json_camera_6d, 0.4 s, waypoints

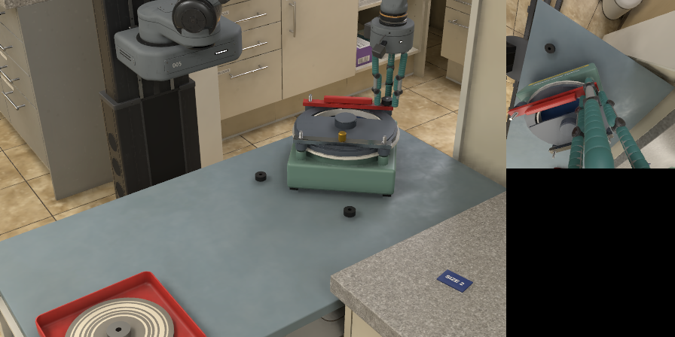R 330 -173 1855, 3 85 53, 97 -15 20, 34. Base. Camera 993, -3 -85 -53
{"arm": {"position": [0.330, -0.173, 1.855], "rotation": [-0.252, -0.506, 0.825, 0.967, -0.154, 0.201], "gripper": 0.034}, "base": [0.000, 0.000, 0.000]}

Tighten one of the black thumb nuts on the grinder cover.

{"arm": {"position": [0.330, -0.173, 1.856], "rotation": [-0.539, -0.432, 0.723, 0.842, -0.302, 0.447], "gripper": 0.019}, "base": [0.000, 0.000, 0.000]}
